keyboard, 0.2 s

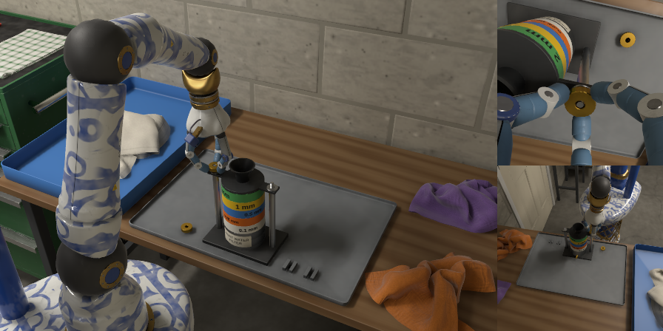R -95 714 1009, 6 100 -3, -68 7 73, 23, tips 0 -19 147, 18 9 147, -16 11 146. Base. Camera 912, -2 58 81, 100 3 0

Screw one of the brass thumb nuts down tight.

> i1 e21 l1 x15
